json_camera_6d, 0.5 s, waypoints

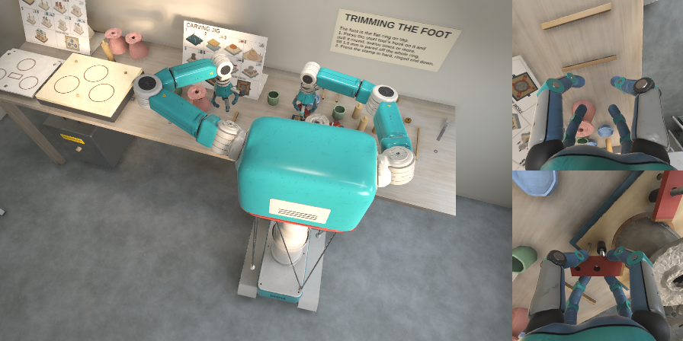R 214 -273 1487, 0 51 86, -29 83 -48, 37, tips 0 -27 123, 27 0 123, 0 24 123, -24 0 123. L -132 -287 1426, -1 52 85, 26 83 -50, 53, tips 0 33 123, 33 0 123, 0 -33 123, -33 0 123. Base. Camera 1256, 0 -52 -86
{"right": {"position": [0.214, -0.273, 1.487], "rotation": [0.958, 0.248, -0.147, -0.288, 0.826, -0.485], "gripper": 0.037, "thumb": [0.000, -0.027, 0.123], "index": [0.027, 0.000, 0.123], "middle": [0.000, 0.024, 0.123], "ring": [-0.024, 0.000, 0.123]}, "left": {"position": [-0.132, -0.287, 1.426], "rotation": [0.967, -0.215, 0.140, 0.256, 0.827, -0.500], "gripper": 0.053, "thumb": [0.000, 0.033, 0.123], "index": [0.033, 0.000, 0.123], "middle": [0.000, -0.033, 0.123], "ring": [-0.033, 0.000, 0.123]}, "base": [0.000, 0.000, 0.000]}

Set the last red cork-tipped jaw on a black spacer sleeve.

{"right": {"position": [0.217, -0.255, 1.501], "rotation": [0.957, 0.248, -0.148, -0.289, 0.826, -0.485], "gripper": 0.022, "thumb": [0.000, -0.012, 0.118], "index": [0.005, -0.001, 0.113], "middle": [0.004, 0.006, 0.115], "ring": [-0.007, -0.001, 0.115]}, "left": {"position": [-0.132, -0.287, 1.425], "rotation": [0.967, -0.215, 0.140, 0.256, 0.828, -0.499], "gripper": 0.053, "thumb": [0.000, 0.033, 0.123], "index": [0.034, 0.000, 0.123], "middle": [0.000, -0.033, 0.123], "ring": [-0.033, 0.000, 0.123]}, "base": [0.000, 0.000, -0.001]}
